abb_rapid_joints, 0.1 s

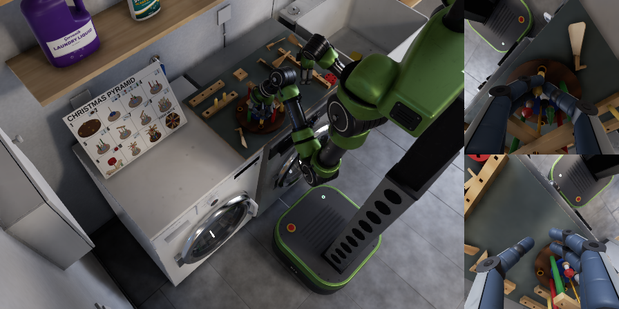R joints -24 4 121 -34 -104 -131, 459 -114 1002, -6 2 -100, -77 64 6, 21, tips 0 -19 145, 12 19 147, -12 19 147. L joints -19 -1 122 -31 -99 -131, 454 141 981, -4 -5 -100, 76 65 -7, 1, tips 0 9 145, 12 -5 145, -12 -14 146. Torso joints 699. Base. Camera -123 863 2198, 37 -36 -86, -68 -73 1
T_ROB_R: MoveAbsJ [-23.7,3.6,120.5,-33.8,-103.7,-131.3], vmax, fine, tool0;
T_ROB_R: g_MoveTo 20.8;
T_ROB_R: Set_thumb [0.0,-19.2,145.5];
T_ROB_R: Set_index [11.5,18.6,146.8];
T_ROB_R: Set_middle [-11.5,18.7,146.6];
T_ROB_L: MoveAbsJ [-19.1,-0.6,121.6,-30.6,-98.5,-130.8], vmax, fine, tool0;
T_ROB_L: g_MoveTo 0.8;
T_ROB_L: Set_thumb [0.0,8.5,144.7];
T_ROB_L: Set_index [11.5,-5.0,145.4];
T_ROB_L: Set_middle [-11.5,-13.7,146.3];
Set_torso [698.8];
Set_base [0.0,0.0,0.0];

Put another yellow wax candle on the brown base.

T_ROB_R: Set_thumb [0.0,-18.7,145.0];
T_ROB_R: Set_index [11.5,19.1,146.1];
T_ROB_R: Set_middle [-11.5,18.5,146.5];
T_ROB_L: MoveAbsJ [-19.2,-1.2,120.7,-30.9,-97.1,-130.1], vmax, fine, tool0;
T_ROB_L: g_MoveTo 0.0;
T_ROB_L: Set_thumb [0.0,4.3,143.5];
T_ROB_L: Set_index [11.5,-6.3,146.0];
T_ROB_L: Set_middle [-11.5,-4.9,143.3];
